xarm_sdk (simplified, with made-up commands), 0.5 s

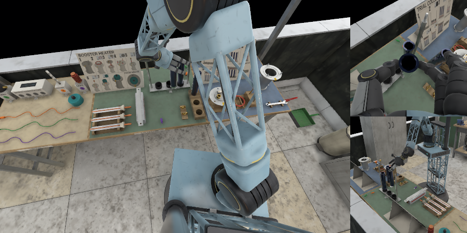R 719 316 1064, 61 -37 -70, -51 -86 2, 41, tips 0 -33 175, 30 94 176, 0 31 178, -30 95 176. Camera 4 212 1688, 47 6 -88, 12 -99 0
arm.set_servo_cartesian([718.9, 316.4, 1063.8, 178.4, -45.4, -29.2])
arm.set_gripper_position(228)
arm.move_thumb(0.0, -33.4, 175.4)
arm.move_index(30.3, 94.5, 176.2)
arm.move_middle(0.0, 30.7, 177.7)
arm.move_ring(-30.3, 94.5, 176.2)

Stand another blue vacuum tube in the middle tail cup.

arm.set_servo_cartesian([768.6, 354.3, 1056.7, 179.3, -45.7, -29.4])
arm.set_gripper_position(143)
arm.move_thumb(0.0, -19.4, 171.4)
arm.move_middle(0.0, 8.7, 170.7)
